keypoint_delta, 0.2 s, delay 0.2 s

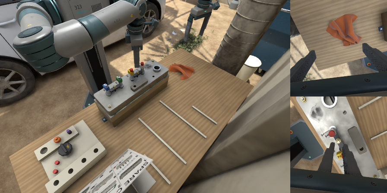R -37 452 566, -1 100 -1, 13 -1 -99, 22. L 315 442 829, 0 100 0, -83 0 -55, 128. Base. Camera 1482, 1 79 61, 100 -1 0

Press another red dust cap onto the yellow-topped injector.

R500527501512499500490499500 L500500500 B500500500
